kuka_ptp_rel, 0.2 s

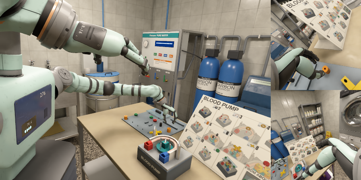R joints 74 91 -12 133 -108 83 -91, 374 -155 475, 22 80 -56, 96 -29 -4, 81, tips 13 -10 103, 18 89 104, 3 90 105. L joints 49 59 -32 66 92 -62 21, 627 400 73, 1 -18 -98, -100 7 -2, 32, tips 13 -17 104, 20 -62 105, 5 -61 105. Torso joints 266. Base. Camera 402 -474 516, 1 96 -28, 100 0 5

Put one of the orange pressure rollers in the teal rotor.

L: PTP_REL {A1 0.84, A2 -0.58, A3 -0.35, A4 -1.81, A5 0.69, A6 -1.18, A7 0.07}
L: GRIP(32.2)
